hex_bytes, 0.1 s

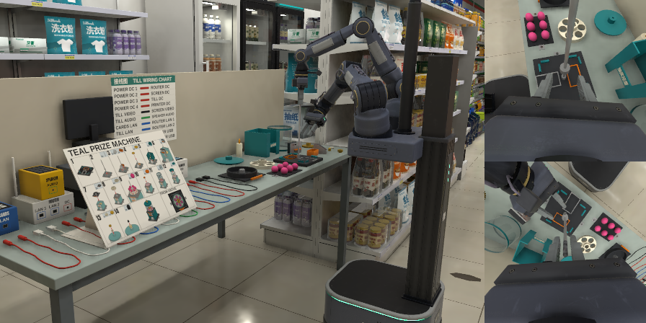R 291 214 2302, -1 100 0, 5 0 -100, 19. L 326 377 2332, -56 71 -44, -62 0 78, 48. Base. Camera 518, 0 22 98, 100 -1 0

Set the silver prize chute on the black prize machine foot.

801801766800800800D2B7FB7FE8798008008008F3800800800
